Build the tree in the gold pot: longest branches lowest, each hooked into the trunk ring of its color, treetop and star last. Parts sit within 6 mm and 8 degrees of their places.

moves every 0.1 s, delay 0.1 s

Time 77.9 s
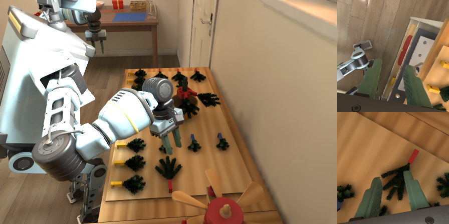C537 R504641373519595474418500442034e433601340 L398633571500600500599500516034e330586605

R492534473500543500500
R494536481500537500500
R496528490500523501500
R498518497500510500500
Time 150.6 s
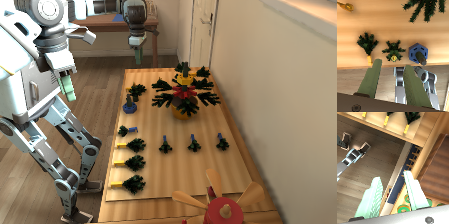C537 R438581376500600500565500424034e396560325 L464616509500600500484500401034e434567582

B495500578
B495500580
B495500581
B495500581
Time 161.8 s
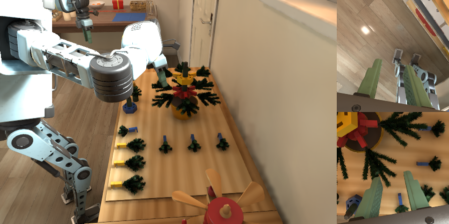C537 R494615443521598504537495407034e463565366 L386616571500600500564500423034e314567598

R478513452500460500500
R479513454500461500500
R480513457500463501500e455483469
R480514457500463501500e458486476
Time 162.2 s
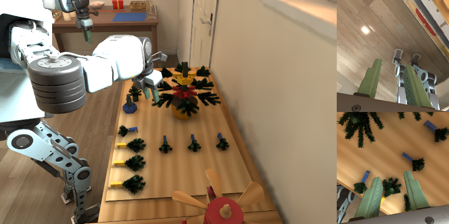C537 R483621420513598517587497450034e437554342 L386616571500600500564500423034e314567599

R481515458500463500500e462486482
R481516458500463500500e466487486
R481517459500462500500e472490490
R481516459500462500500e475492492
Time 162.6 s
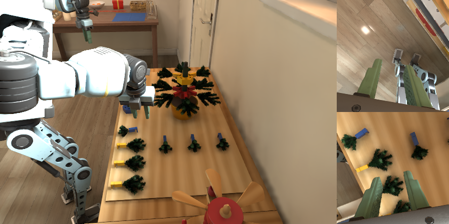C537 R474627404503598521600498496034e425550337 L386616571500600500564500423034e315568599

R481518458499460500500e481494495
R481520460499459500500e487496497
R482521460499458500500e491497498
R482523459499456501500e494498499
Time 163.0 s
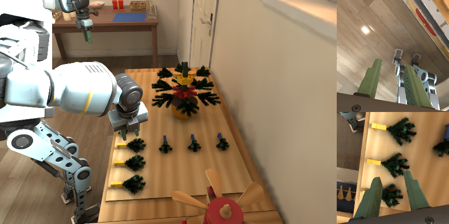C537 R465636385489598518581498558034e414547335 L386616571500600500564500423034e314567598

R483525462498454501500e499500500
R484527465499453500500
R488529472499456499500
R492532479499462500500
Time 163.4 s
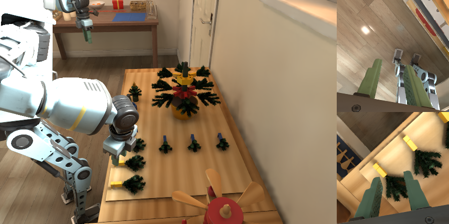C537 R458645371480598508535499594034e414547335 L386616571500600500564500423034e315568599

R496527488499474500500
R499518495499487500500
R500508499e504505500
hold
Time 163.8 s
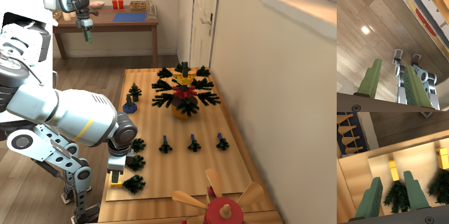C537 R455657365479598499495500600034e421549336 L386616571500600500564500423034e315567599

R500500500
R500501500500500500500
R500500501
R500500501
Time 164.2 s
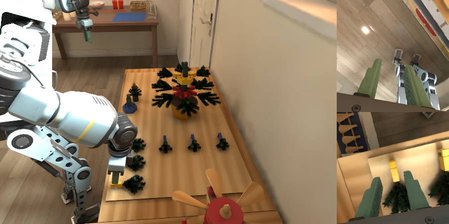C537 R456657365479598499495500600034e421549336 L386616571500600500564500423034e315567598

R500506500
R500514500
R499521501
R499524501500501500500
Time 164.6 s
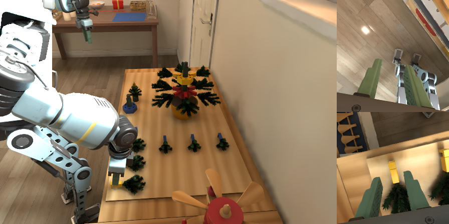C537 R455661365479598499495500600034e425551337 L386616571500600500564500423034e314567598

R500519500
R500512500500500500466
hold
R500501500
